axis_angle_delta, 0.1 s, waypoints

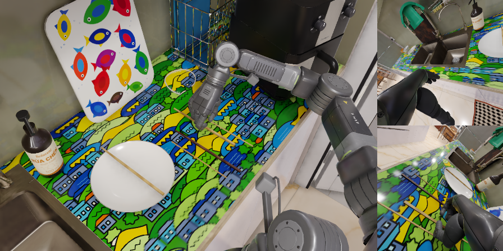R 353 -590 885, -3 -2 -100, 71 71 -3, 5, tips 18 33 107, 18 62 108, 6 44 75, -10 40 66, -21 39 60. L 429 -81 1064, 0 0 -100, -100 0 0, 96, tips 15 12 123, 21 -106 124, 4 -106 125, -13 -107 122, -28 -104 102. Camera 480 67 1643, -7 -65 -75, -99 10 0

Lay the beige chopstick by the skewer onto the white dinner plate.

right position: 0.2 0.0 -0.6; rotation: -0.17 -0.01 -0.98 0.9; thumb: 0.0 -0.1 0.0; index: -0.1 0.0 0.0; middle: 0.1 0.0 0.0; ring: 0.0 0.0 0.0; little: 0.0 0.0 0.0
left position: 0.0 0.0 0.0
